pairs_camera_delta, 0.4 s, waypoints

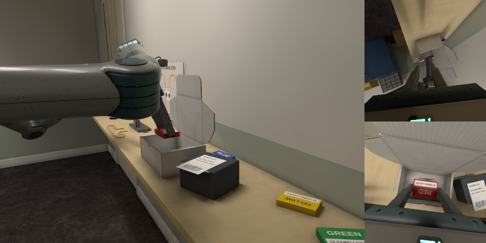R -55 24 902, 36 87 34, 42 18 -89, 82. L -225 -49 1063, 64 47 -61, 77 -40 50, 36. Base. Camera 336, -4 -98 -21

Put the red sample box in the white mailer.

R: position x=+0 y=+0 z=+0 grip=-6 | L: position x=+11 y=+13 z=-6 rotation rx=+27.0 ry=+13.1 rz=-2.7 | base forward=+0 left=+0 turn_left=+0.0
